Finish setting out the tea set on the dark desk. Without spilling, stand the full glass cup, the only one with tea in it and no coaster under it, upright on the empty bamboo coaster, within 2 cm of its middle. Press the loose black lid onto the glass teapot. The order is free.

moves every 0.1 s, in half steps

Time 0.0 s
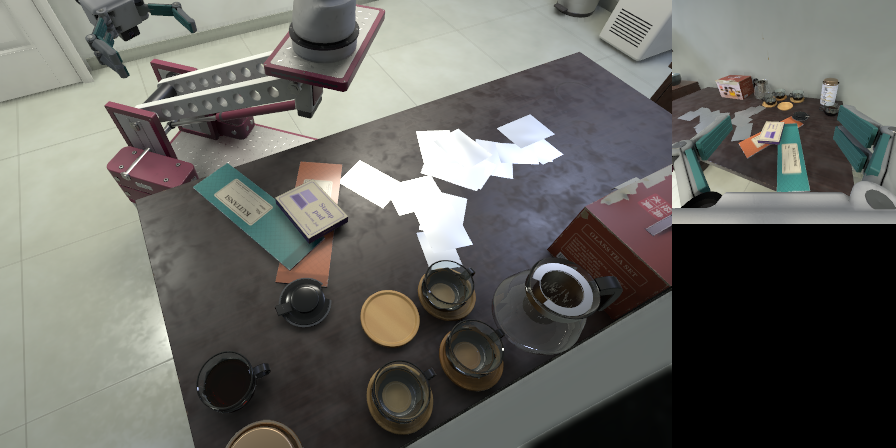C556 R429588392572516433431506427120e436509450

R498498501
R503502491503504501500
R510508475506508501500
R518518447511516502500
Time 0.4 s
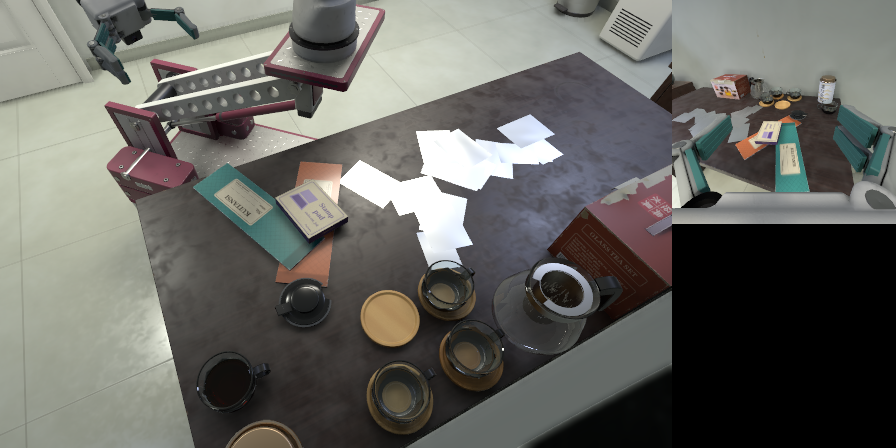C556 R430589388569519430428508431120e437508449

R525530421518526505500
R534538403522532507500
R538544391524536508500
R538546384527538508500
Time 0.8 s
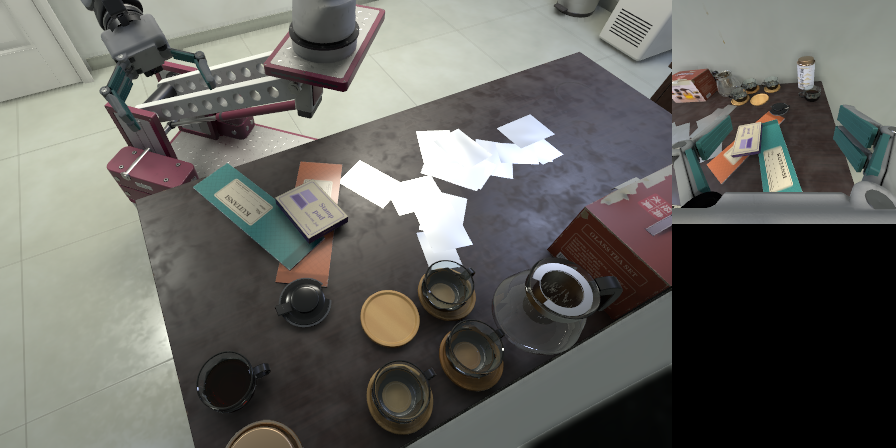C556 R438599366551534421414514451120e446505442

R538546384529540507500
R539544385527540508500
R539544388527540508500e551500457
R539544385527540508500
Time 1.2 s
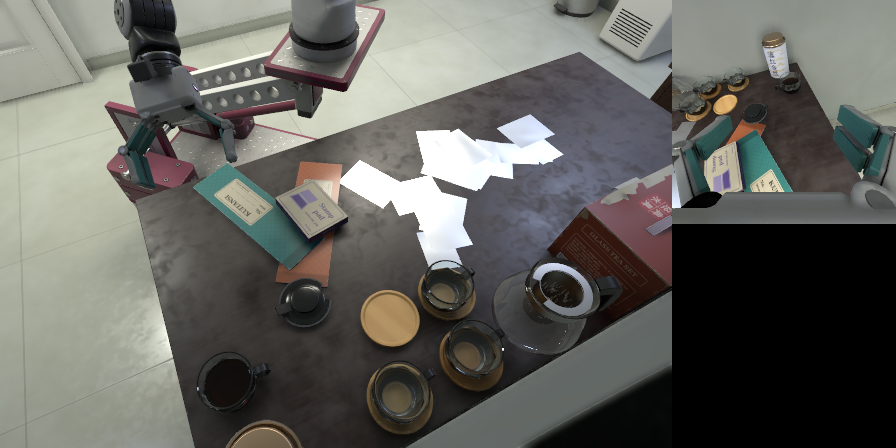C556 R446609340525552419403516480120e457504433

R539546385527540508500
R540546387527540508500
R539544388527540508500
R540542387527538508500
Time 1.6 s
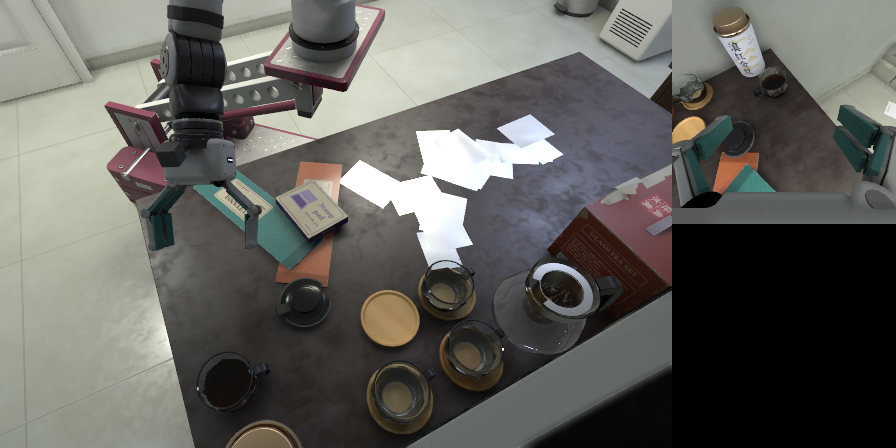C556 R455620316500569428401511511120e469510418

R542542386526538507500
R541540396524536508500
R537534411520532508500
R527524432514524507500
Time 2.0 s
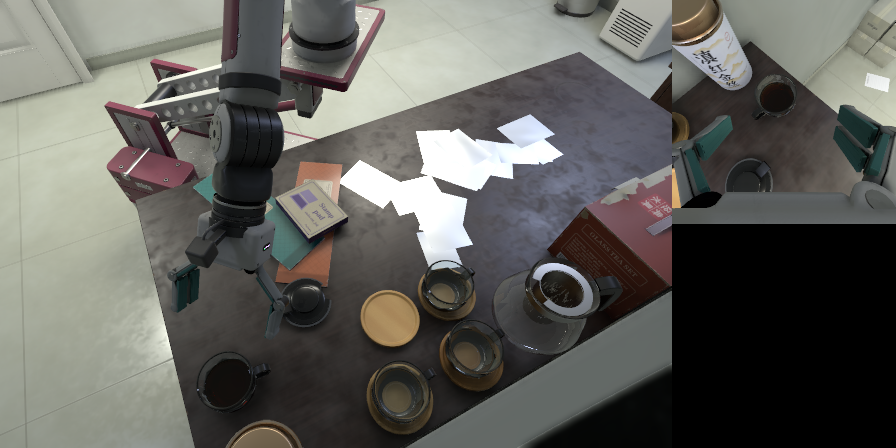C556 R463629295480580443407502536120e481524400

R515514457509516503500
R506504477504508502500
hold
hold
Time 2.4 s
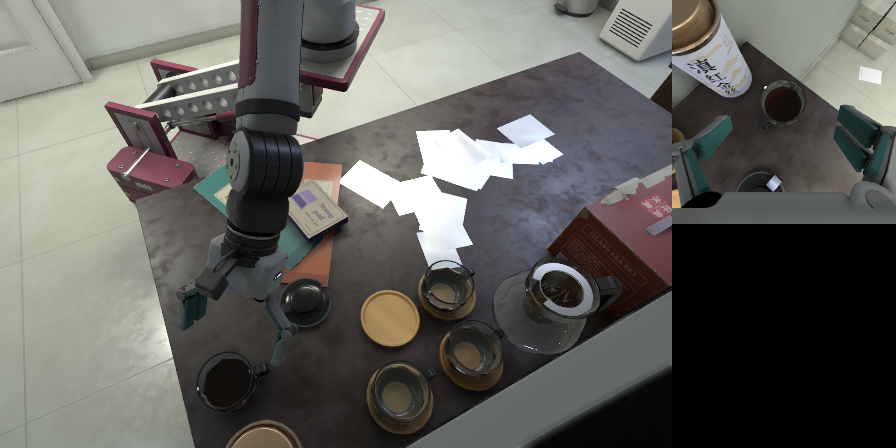C556 R464631290476581447409500541120e484530395

hold
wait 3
R497492502
hold
hold
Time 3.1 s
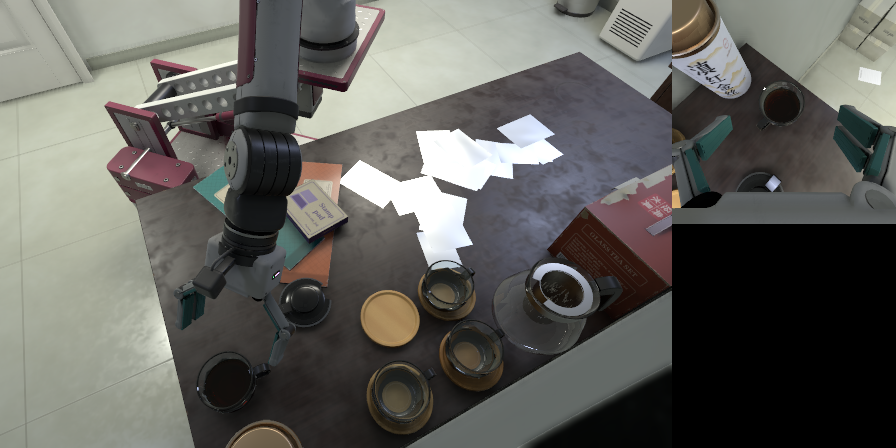C556 R464630290476581447409500541120e484530395

hold
R496510493500498500484
R492528484500494500500
R491542475500490500500
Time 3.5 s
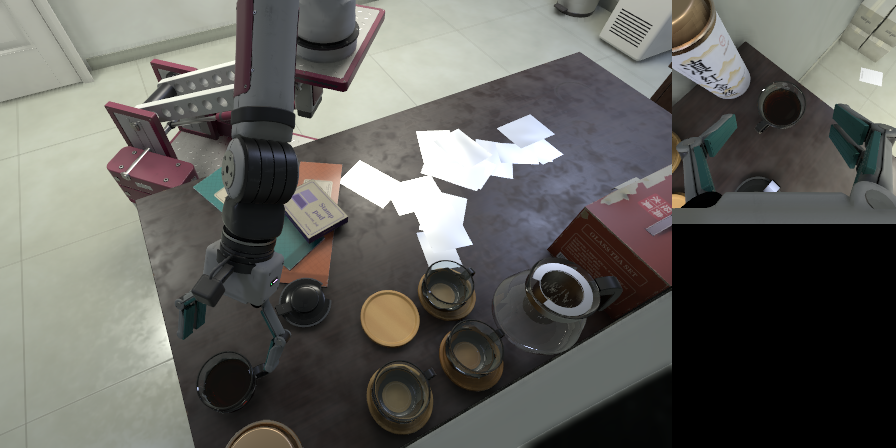C556 R463634288477581447408500539105e482533393

R488546472499490498500
R488542474499492498500
R491534479500494500500
R495526482
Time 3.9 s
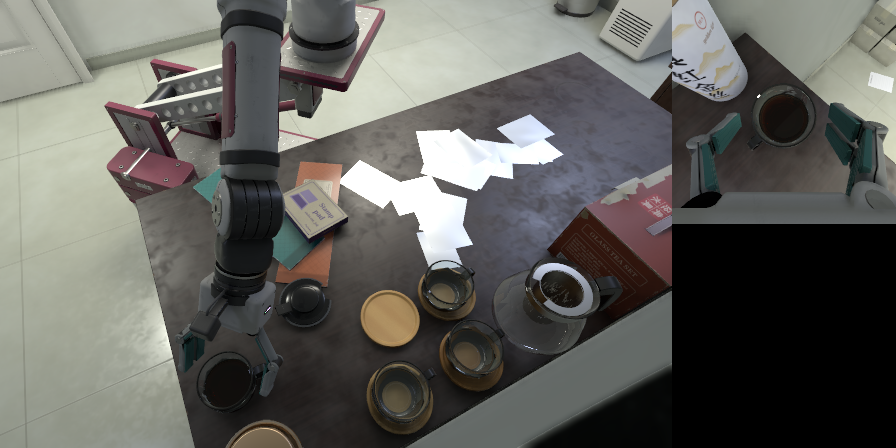C556 R461643282481582445406500533104e477543388

R493520486
R494510492
hold
hold
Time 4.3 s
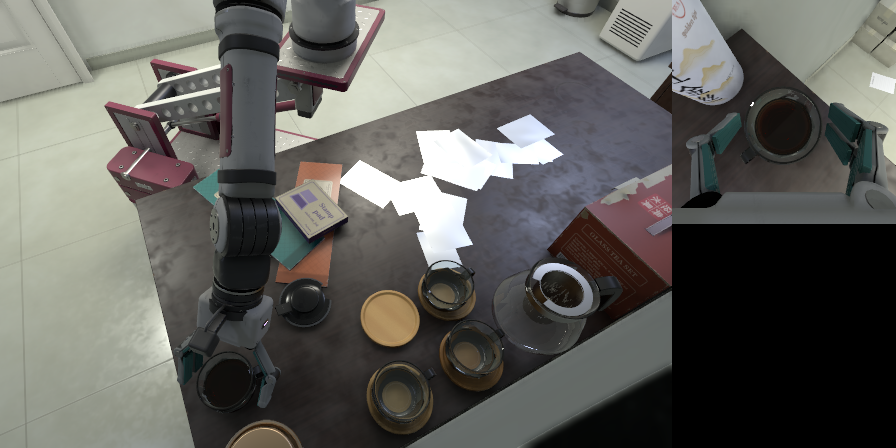C556 R460647280481582445406500533104e476547387

R501496502500500500460
R501496502500500500460
R499496503499500498460
R499496503499500498460
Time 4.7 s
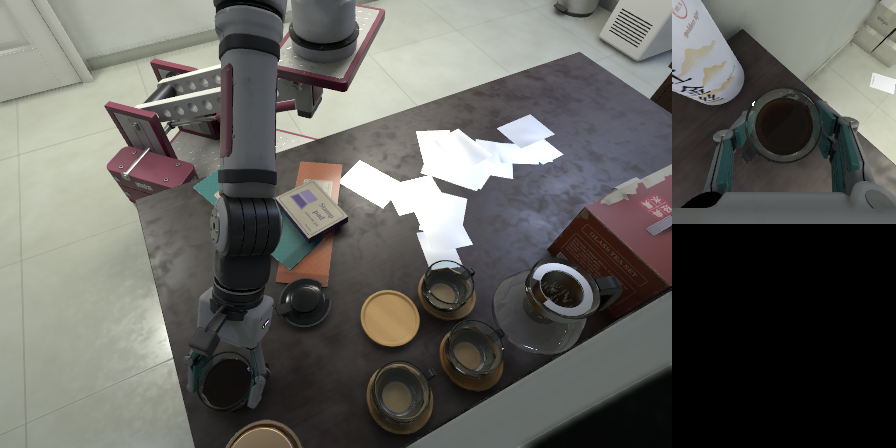C556 R460647280481582445406500533074e476547387

R498496501500500500490
R500496500500500500490
R498496501498500501490
R499496503
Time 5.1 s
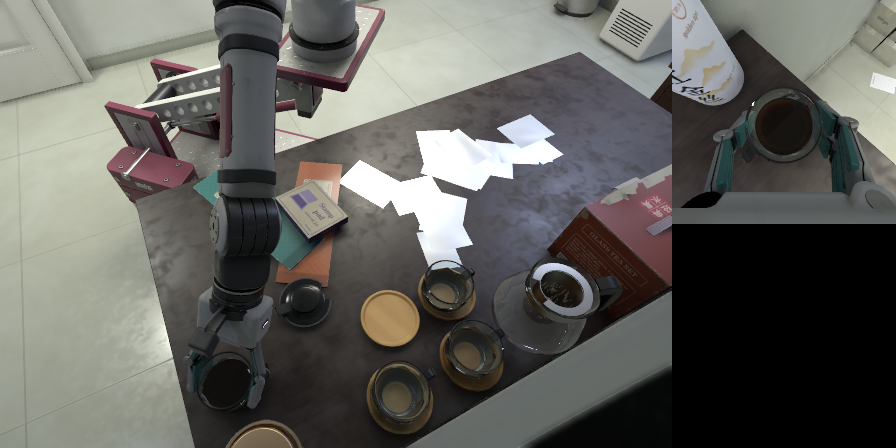C556 R460647280481581445406500533074e476547387

R499496503500500500500
hold
hold
hold
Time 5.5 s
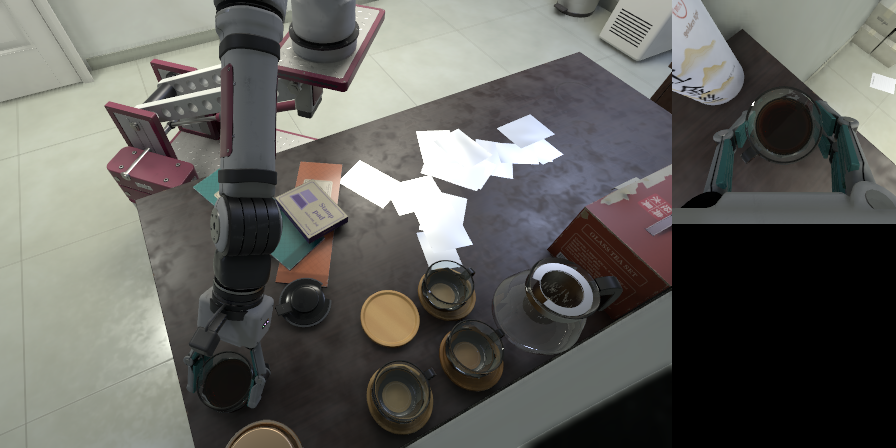C556 R460647280481581445406500533074e476547387

hold
hold
hold
hold
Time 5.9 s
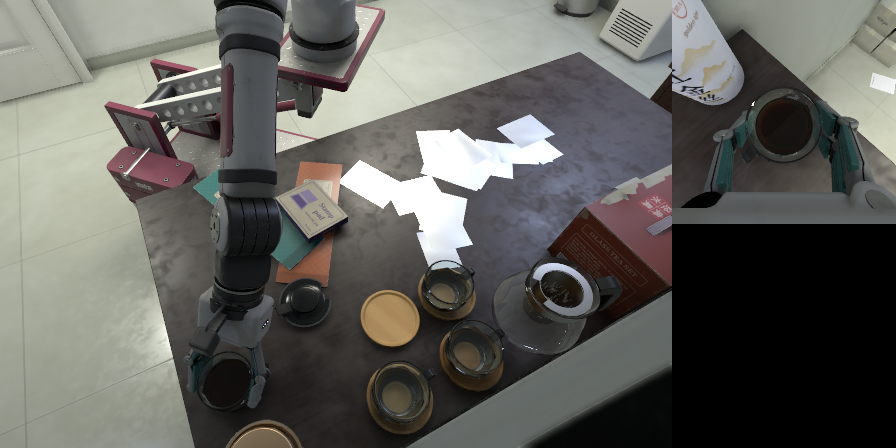C556 R460647280481581445406500533074e476547387

R499496503
hold
hold
R502482503
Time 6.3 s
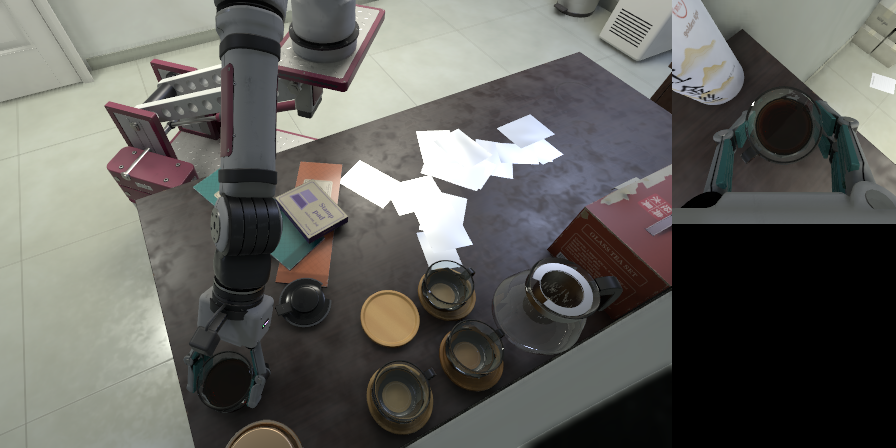C556 R460647280481581445406500533074e476547387

R506464506
R513446506
R522446512
R542458520
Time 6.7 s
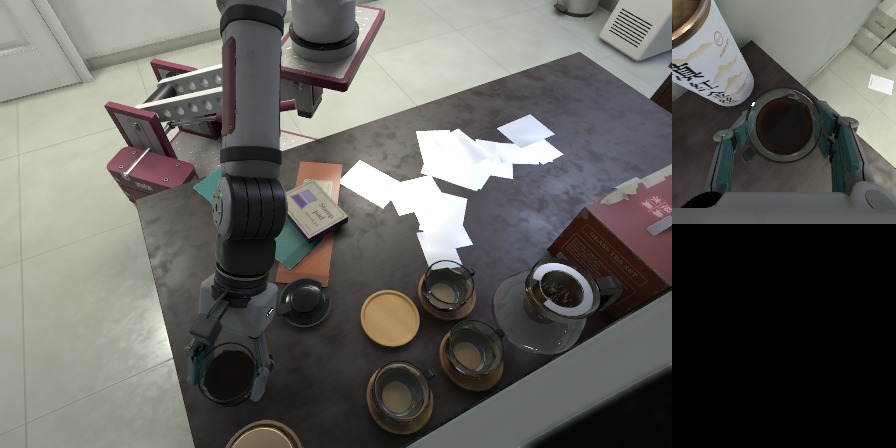C556 R464638281481581445405500533074e477541389

R562476528
R577490533
R581494535
R581496535
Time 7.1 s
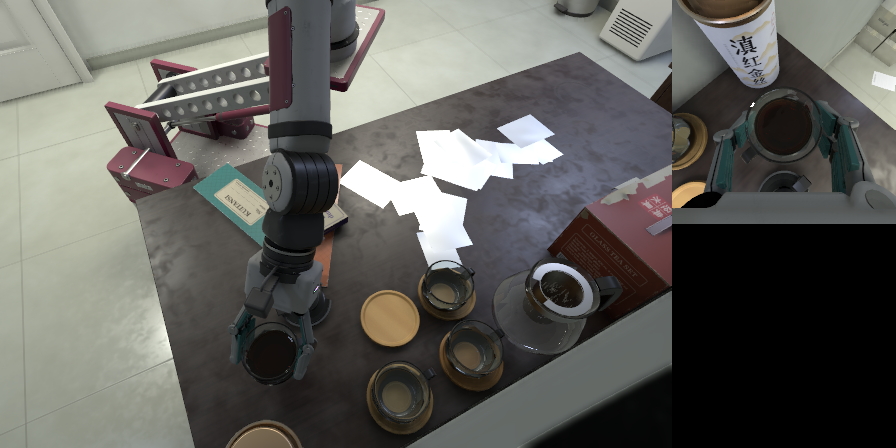C556 R479636288481581445405500533074e490534393

R579498536
R581496535
R578496535
R569496531
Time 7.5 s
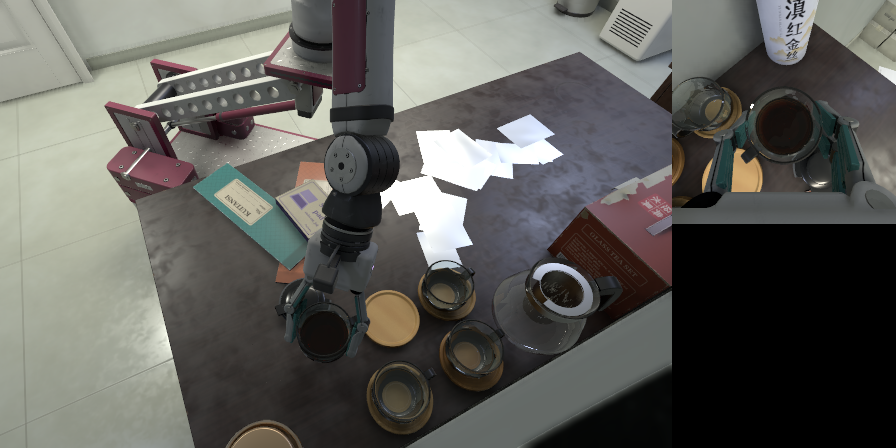C556 R496636295481581445406500533074e505530396

R555498526
R538496518
R526496514
R513494508
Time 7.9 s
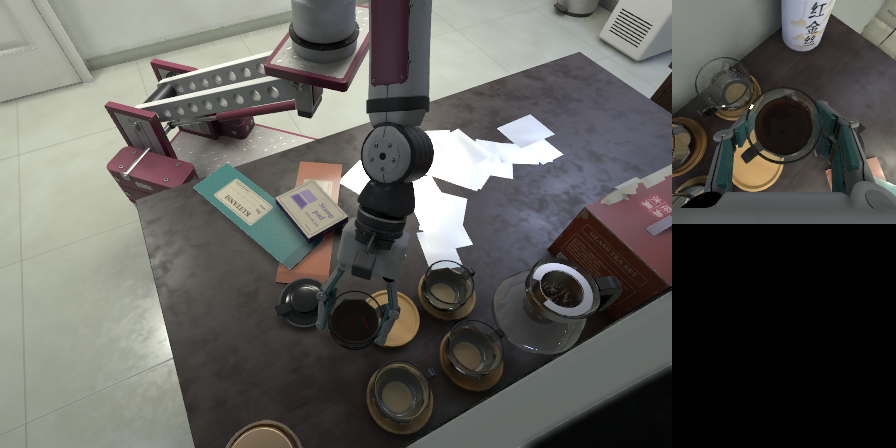C556 R506637299481581445406500533074e513529399

hold
R498494501
hold
hold
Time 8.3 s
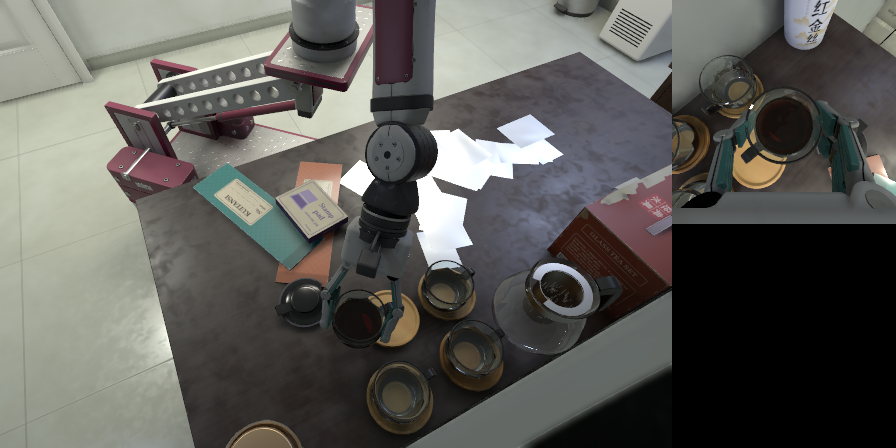C556 R506636299481581445406500533074e513528399

hold
R514498510
R531502518
R547504524499500498500
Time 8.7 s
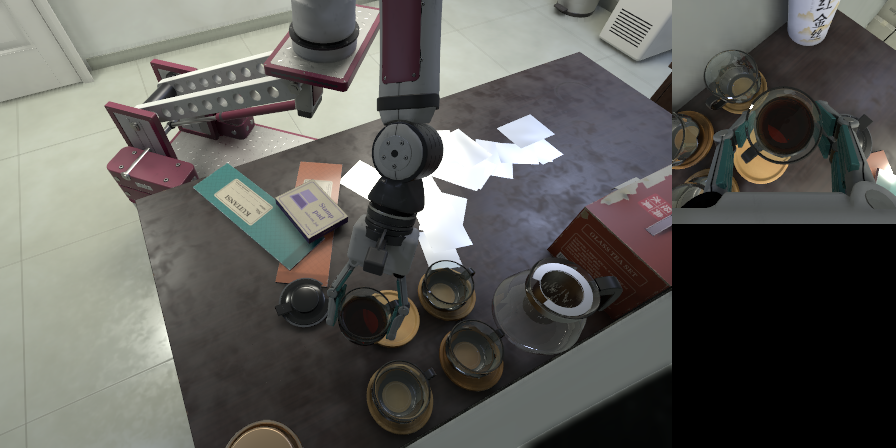C556 R510637301481581445405500533074e516528400

R552510528
R542518523
R523528513
R507526507
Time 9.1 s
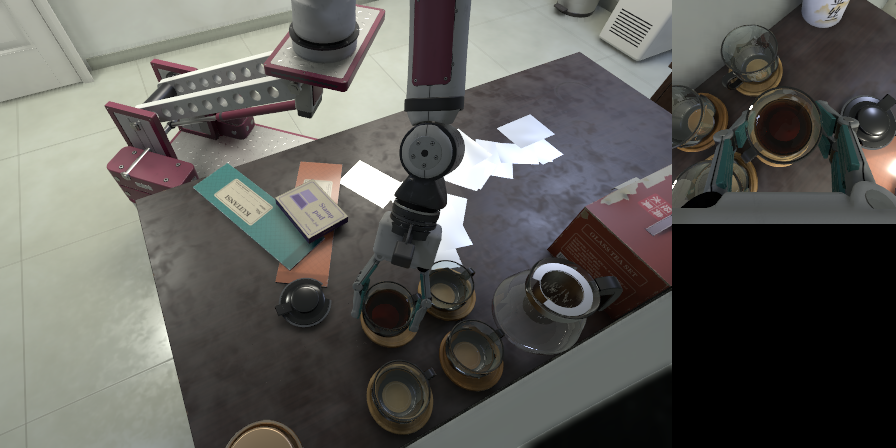C556 R518642305481581445406500533074e524531402

R502518503
R498508504
R499504503500500500516
hold
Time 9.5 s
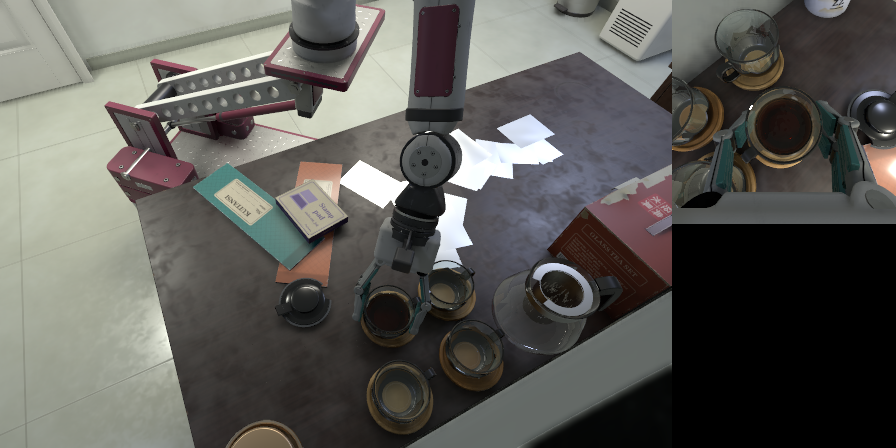C556 R519645305481581445405500533080e527533401

hold
R498496501
hold
hold
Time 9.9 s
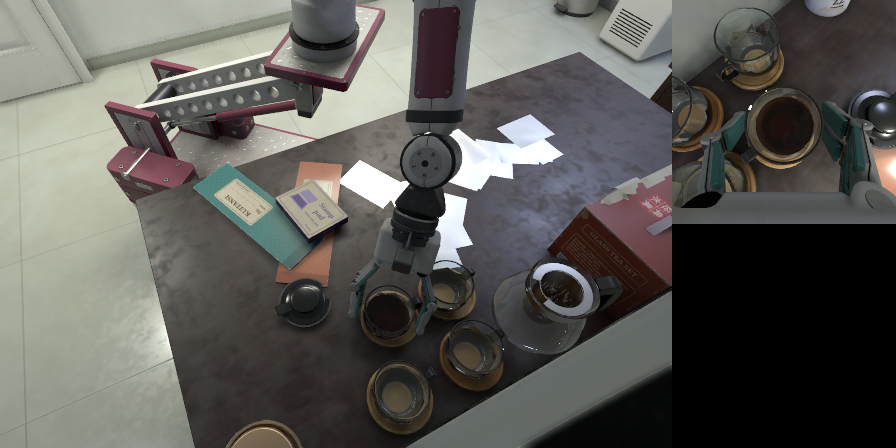C556 R518646305481581445406500533090e527533401

hold
hold
hold
hold
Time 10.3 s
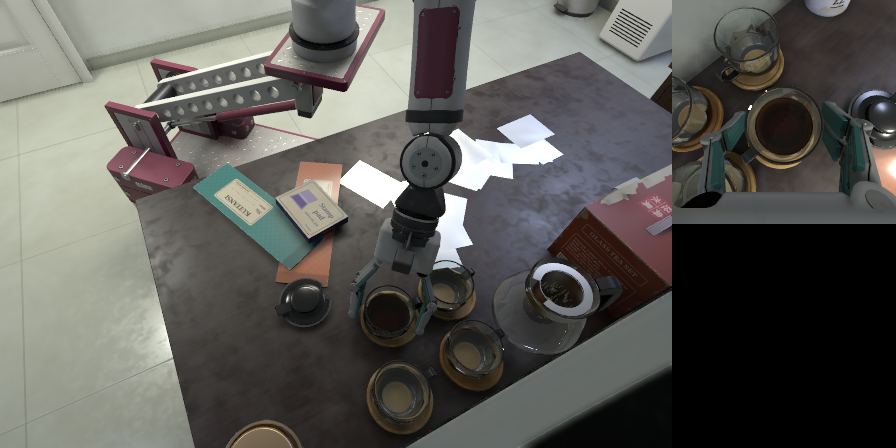C556 R518646305481581445406500533090e527533401

hold
hold
R501478509
R504458517
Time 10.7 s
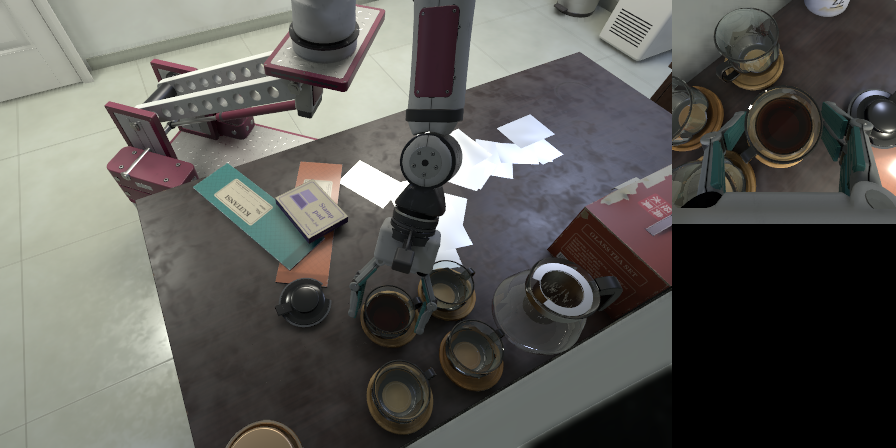C556 R519645306481581445406500533090e526532402

R505438523
R500432526503504498500
R477444527510514493500
R451468523518522488500
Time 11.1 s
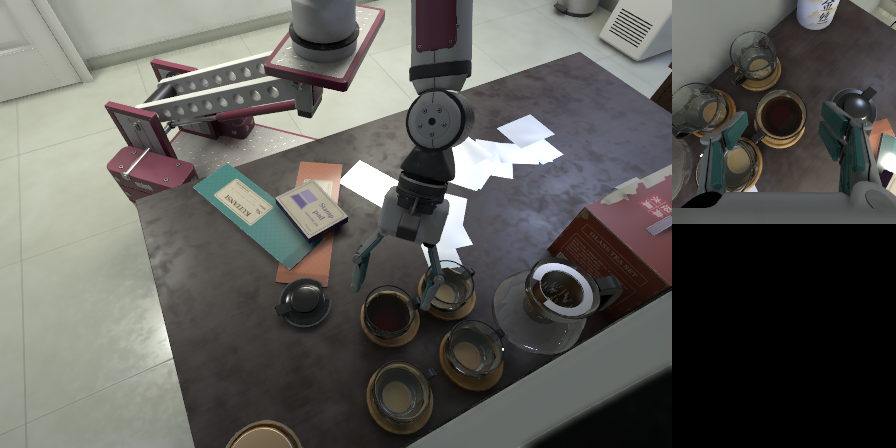C556 R518632311481583448407501537090e520522407

R426494518525532483500e389492473
R413508514528536481500e374512461
R412516512528538481500e375526460
R414516511527536480500e386534465
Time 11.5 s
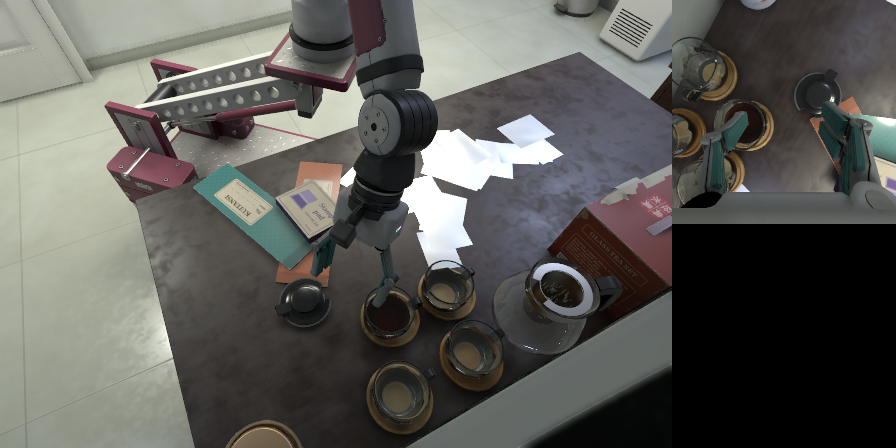C556 R502633314481593470420503559090e496523401

R427512510524532482500e403536473
R443508509519524485500e425532480
R459506508513516491500e448526487
R473504506508512494500e465520490
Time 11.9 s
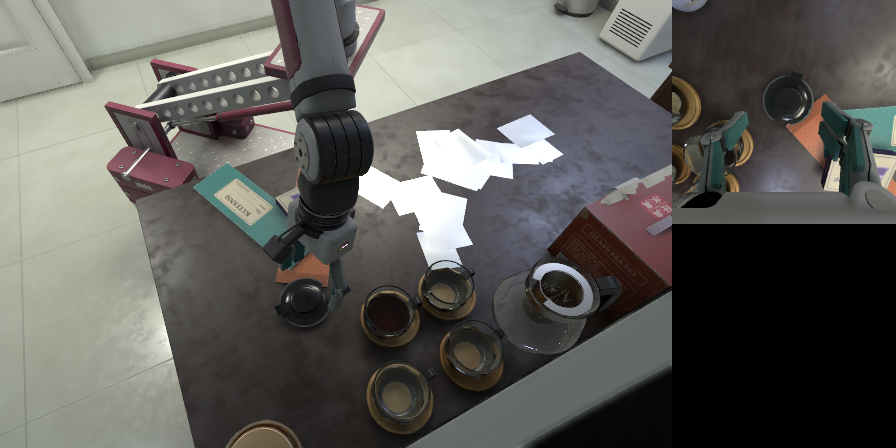C556 R489636316487598487432501574090e479529397

R488500503e484510494
R494496502502502499500
hold
hold
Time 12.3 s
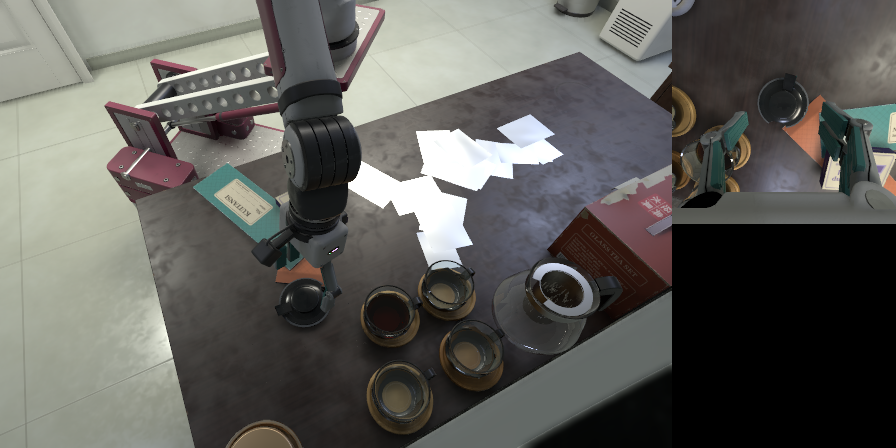C556 R487636316488599490435500576090e477530396

R497510499500500500478e491512494
R495526496e485524488
R495532496e488526486
R498530497e495520489
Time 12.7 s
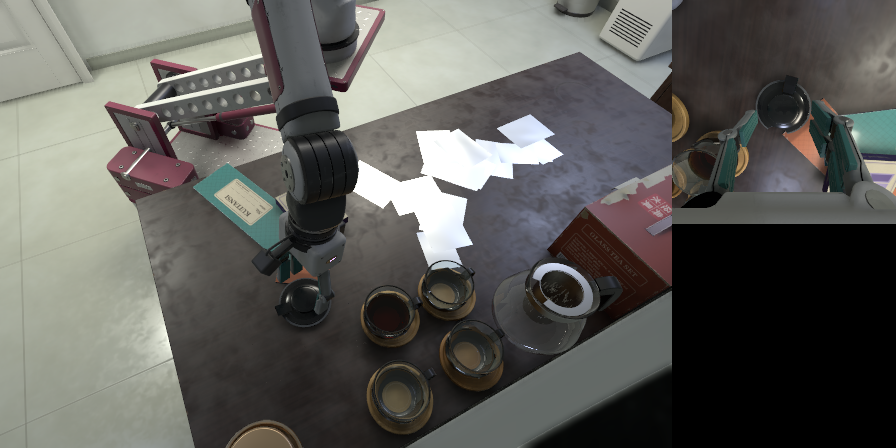C556 R487641315488599490435500576068e475534394

R498526501
R498522501498498501500
R498512501
R499504503
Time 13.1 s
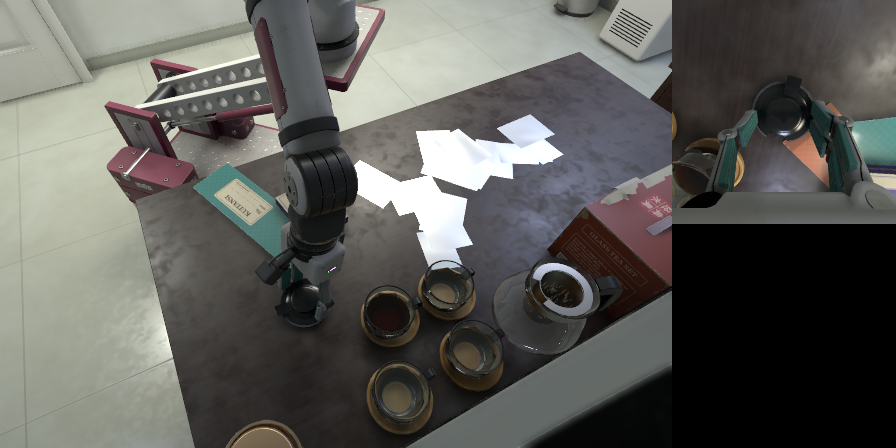C556 R486647314487599489434500575068e475537392

hold
hold
R499496503500500500460
R499496503500500500460
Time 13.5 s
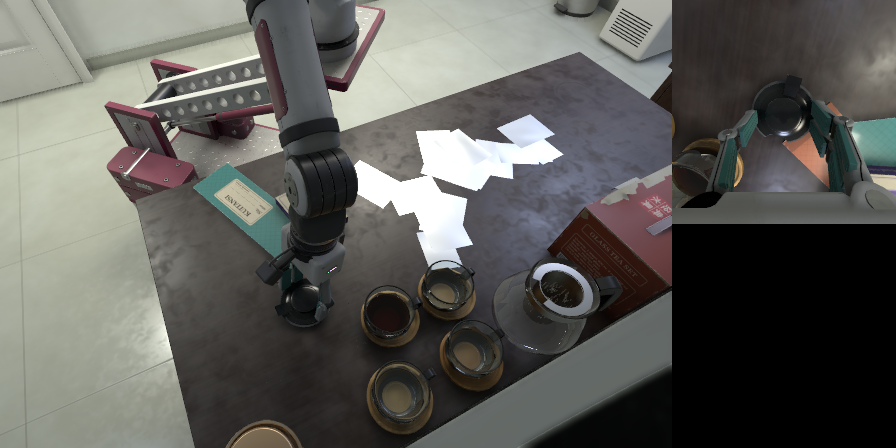C556 R487647314487599489434500575064e475537392

R498496501500500500460
R498498501500502500460
R498498501500502500490
R499498503500500500490
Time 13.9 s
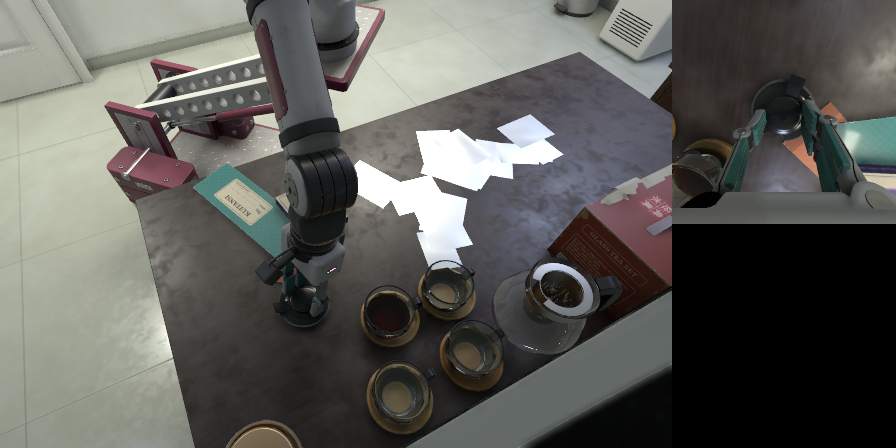C556 R486647314487599490435500576045e475537392

R499498503499500498490
hold
R499498503500500500500
hold
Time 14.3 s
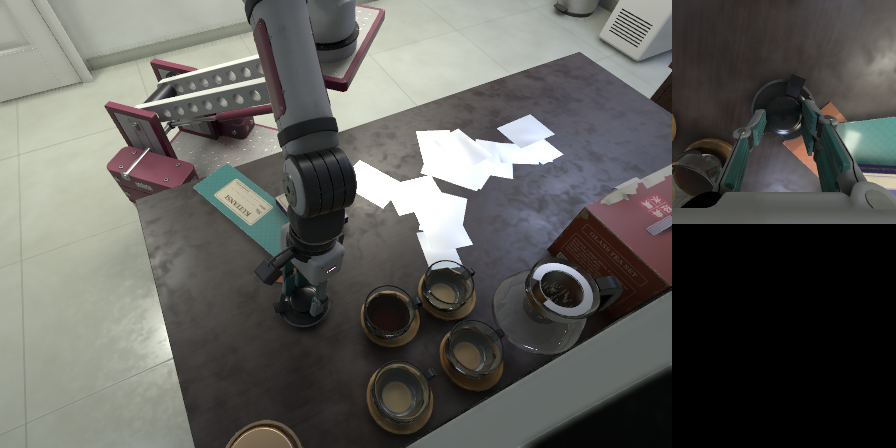C556 R486647314488599489435500576045e475537392

hold
R504478502
R511456502
R518430502
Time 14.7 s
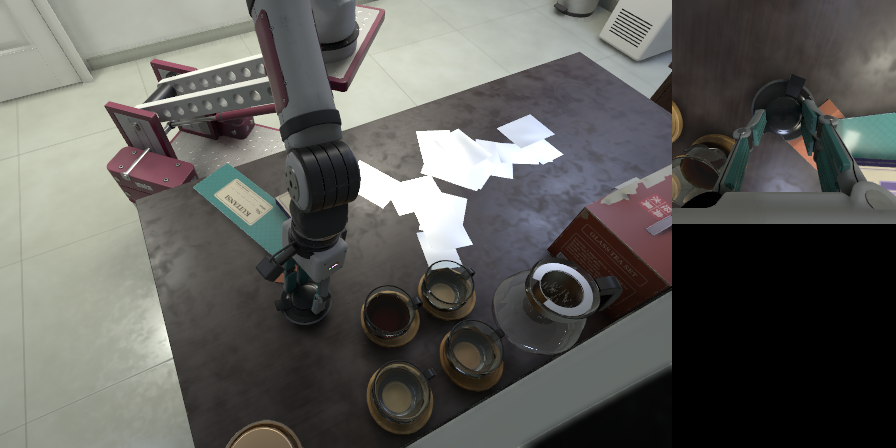C556 R488643315488599489435500576045e475535393

R528416503500496500500
R550414503500492500500
R573424505500486500500
R596440504500480500500
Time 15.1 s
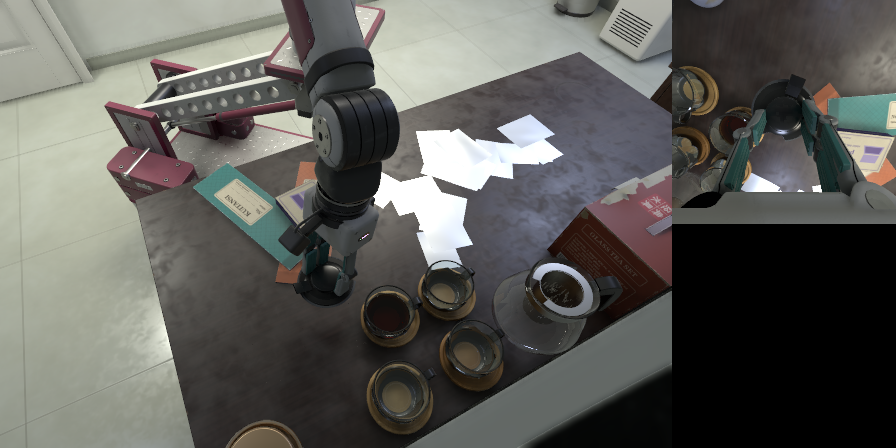C556 R498626315488599488430500572045e480528398

R611454505500476500500
R614462506500474500500
R619462505500472500500
R617462506502472499500
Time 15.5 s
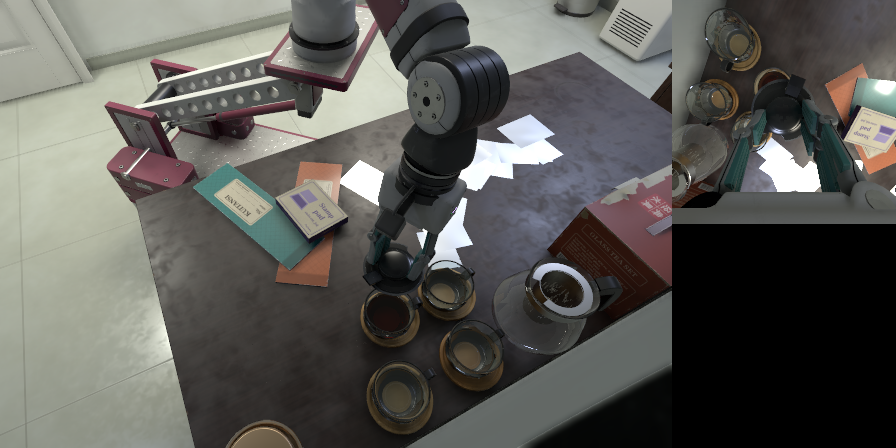C556 R523617316490599487418500557045e490527397

R617462506502474499500
R614464506499474498500
R614472506499474498500
R611480505499474498500
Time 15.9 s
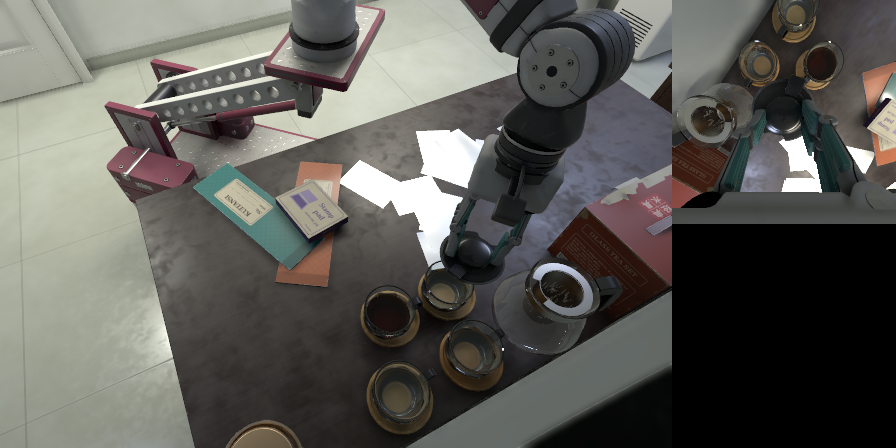C556 R548611317494599486408500539045e503530396

R607486506498476501500
R599494504498478501500
R587498505497480499500
R565498505499486498500
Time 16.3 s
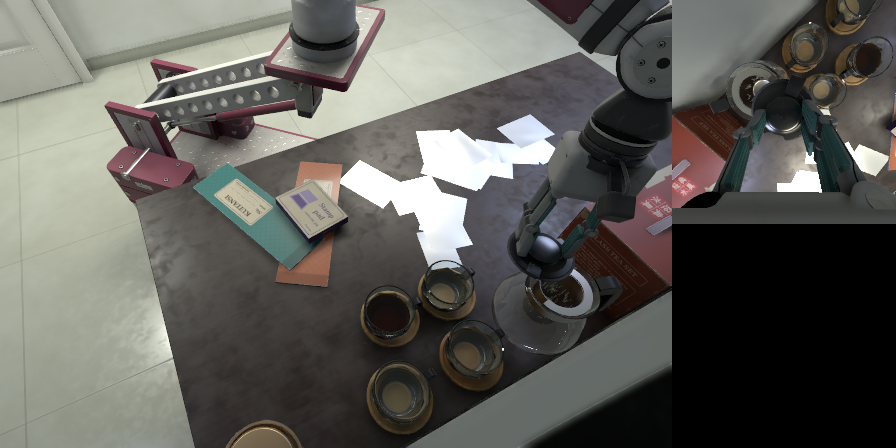C556 R570610317496599484403500523045e516538394

R544496505499490498500
R521498503
hold
hold
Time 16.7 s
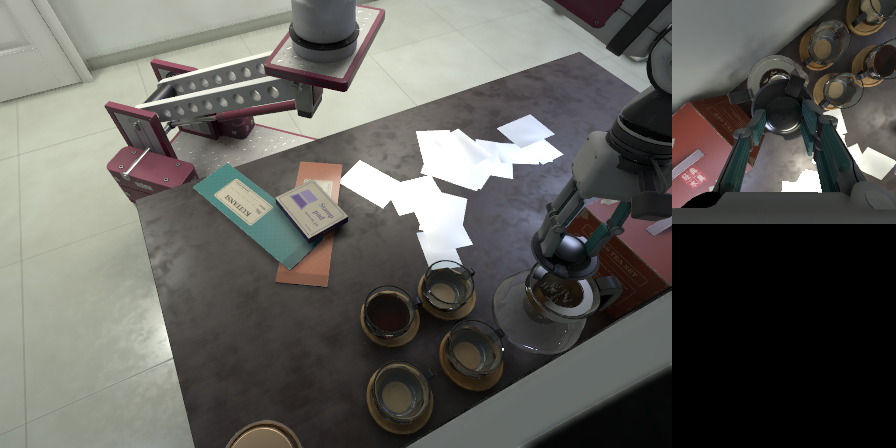C556 R576610318497599484402500519045e521541394

hold
R501500487
R503506472
R505512463
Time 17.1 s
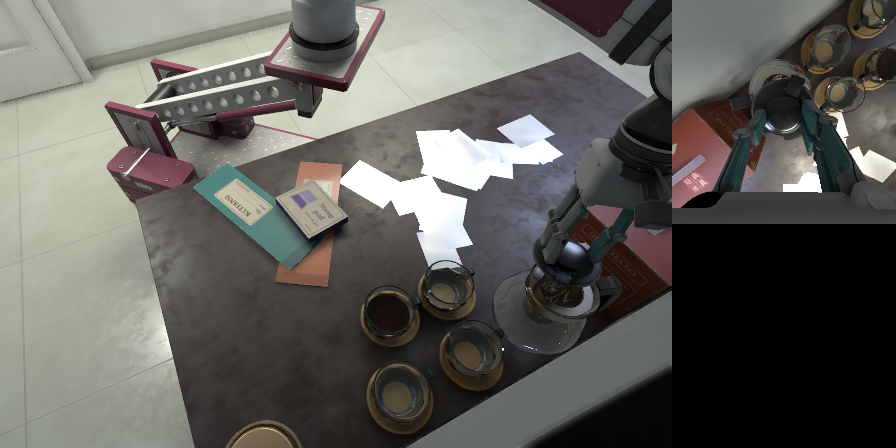C556 R577611314497599484402500519045e523545392

R505512463
R503516479
R500518493
R499510498
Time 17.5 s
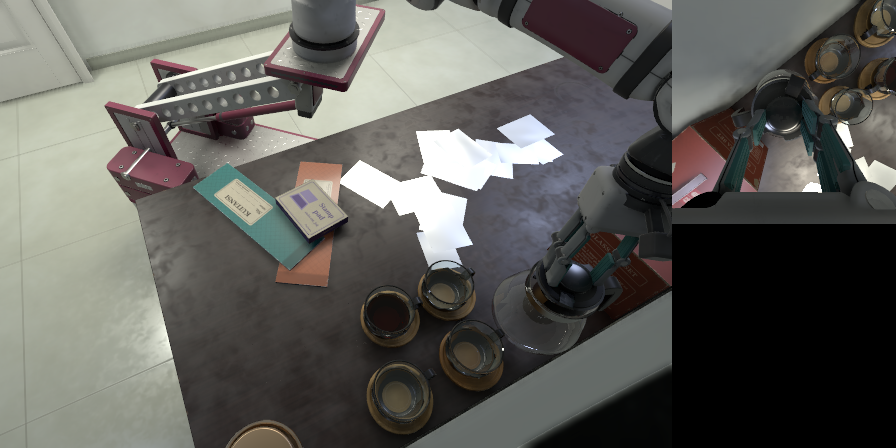C556 R578616309497599484402500519045e528555390

hold
hold
hold
R498502501
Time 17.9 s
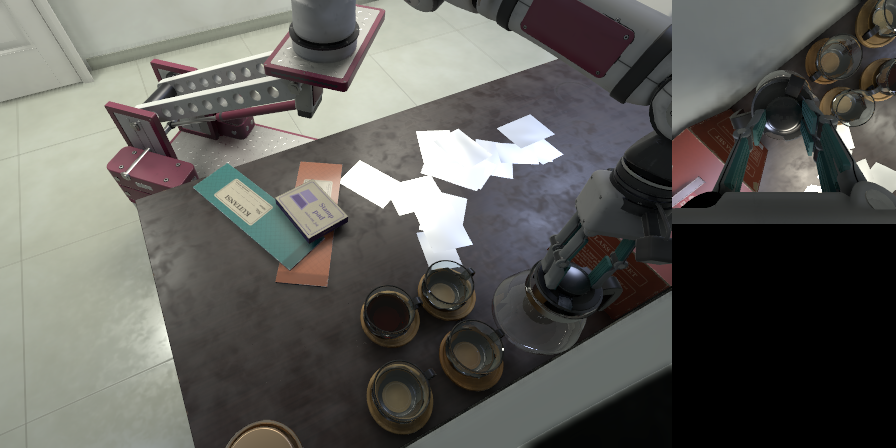C556 R578616309497599484402500519045e528555390

R498510501
R498514501
R499514503
R499514503
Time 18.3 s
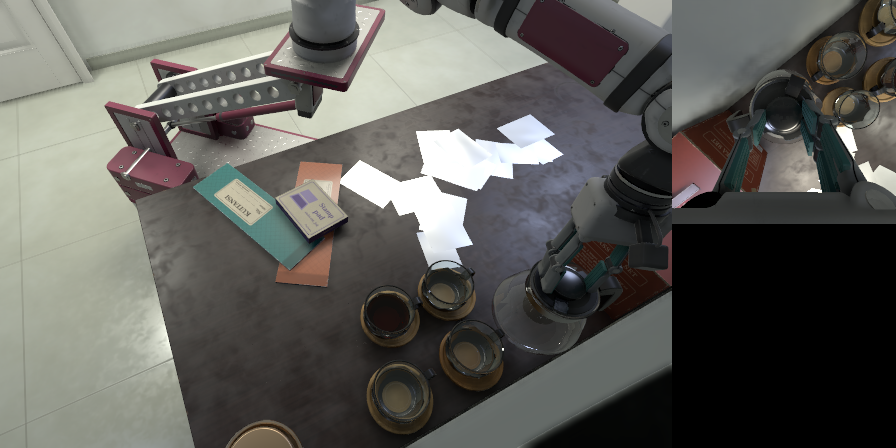C556 R578619309497599484402500519045e527556390

R498514501
R498514501
hold
R498508501
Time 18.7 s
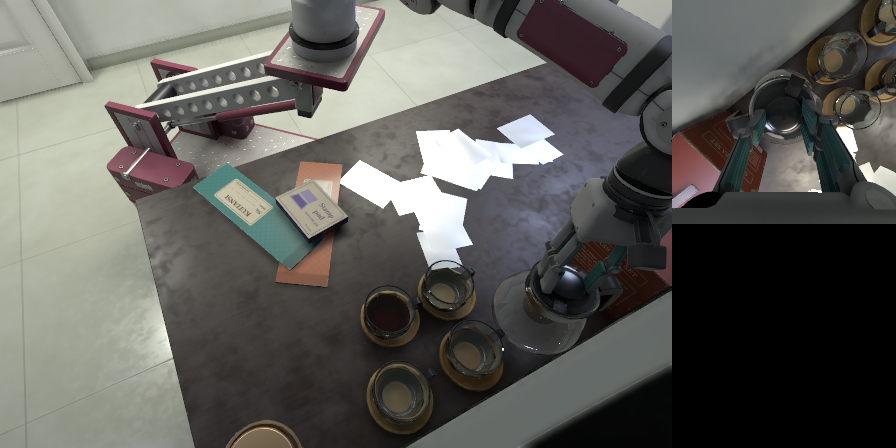C556 R578620309497599484402500519045e527556390

R498500501
R498492501
R498486501
R498484501
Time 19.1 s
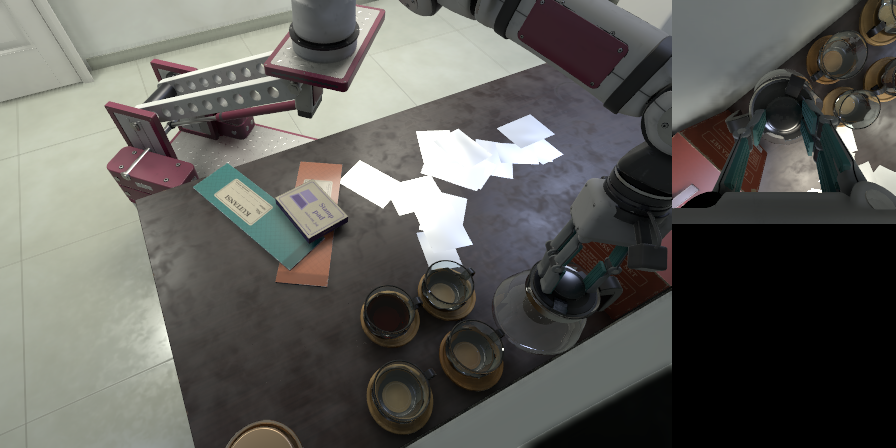C556 R578619309497599484402500519045e527556390

hold
hold
hold
R499498503
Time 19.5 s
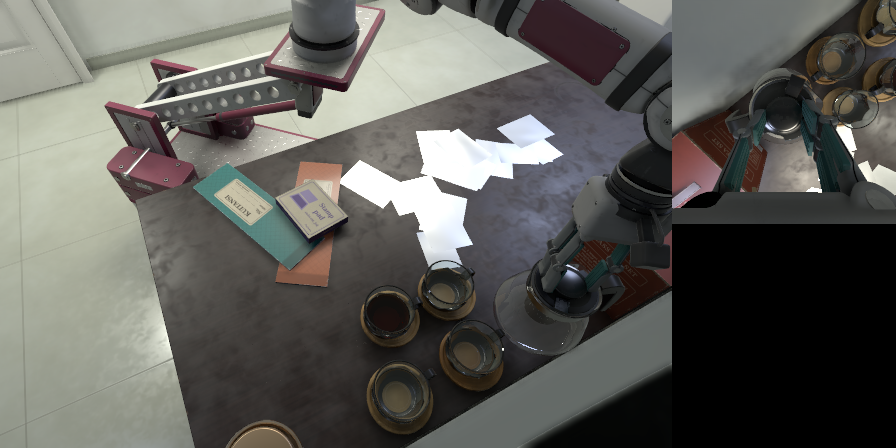C556 R578619309497599484402500519045e527556390

R499504503
hold
R498498501500500500519
hold
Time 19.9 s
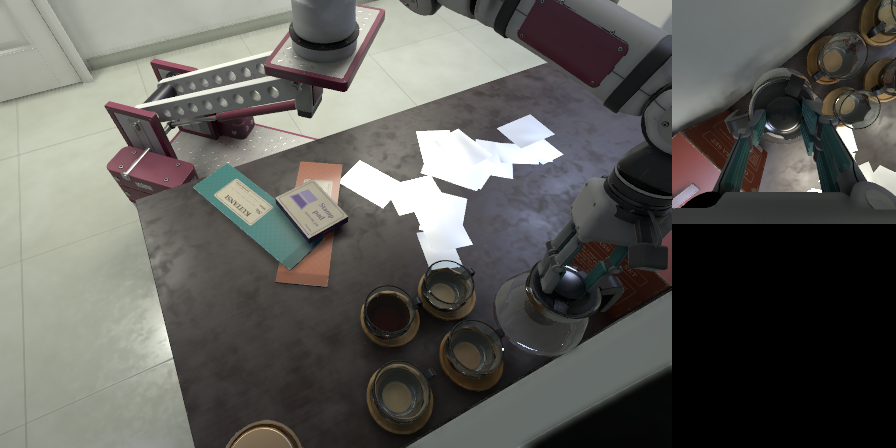C556 R578619309497599484402500519047e527556390

hold
hold
R499492503
R499474506
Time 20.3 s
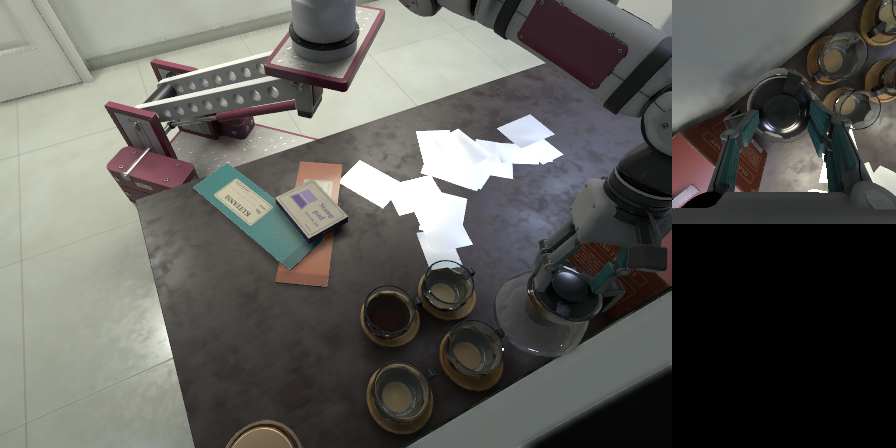C556 R578620309497599484402500519064e527556390

R499456510497500499500
R494450521492500496500
R488450529488500493500
R483452535486500493500
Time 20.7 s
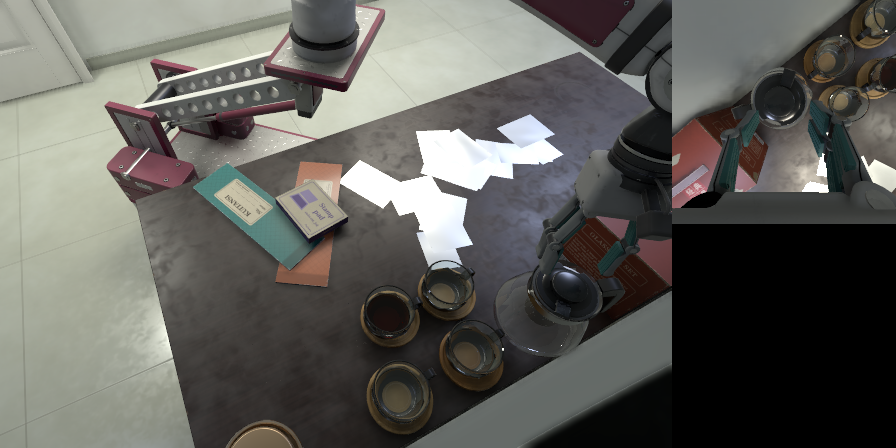C556 R576611312499598479402503519064e520543393

R483460543479500490500
R475466550475500488500
R473470554474500486500
R473472556473500484500
